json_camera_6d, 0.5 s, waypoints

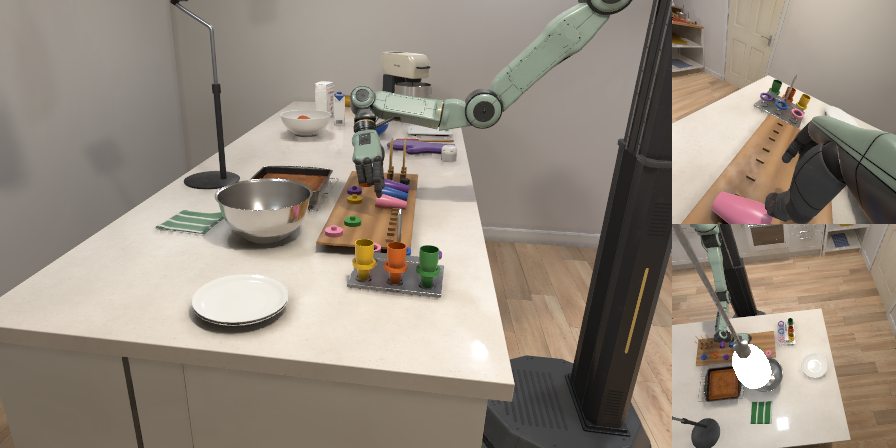R 125 -104 1508, 22 92 33, -18 37 -91, 33, tips 20 20 148, 20 92 150, 8 52 89, -13 49 80. Base. Camera 588, 0 -92 -38
{"arm": {"position": [0.125, -0.104, 1.508], "rotation": [0.959, -0.141, -0.244, -0.177, 0.374, -0.910], "gripper": 0.033, "thumb": [0.020, 0.020, 0.148], "index": [0.020, 0.092, 0.150], "middle": [0.008, 0.052, 0.089], "ring": [-0.013, 0.049, 0.080]}, "base": [0.000, 0.000, 0.000]}

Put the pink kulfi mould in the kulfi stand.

{"arm": {"position": [0.113, -0.120, 1.558], "rotation": [0.915, -0.281, -0.291, -0.175, 0.374, -0.911], "gripper": 0.033, "thumb": [0.020, 0.020, 0.148], "index": [0.020, 0.092, 0.150], "middle": [0.008, 0.053, 0.089], "ring": [-0.013, 0.049, 0.080]}, "base": [0.000, 0.000, 0.000]}
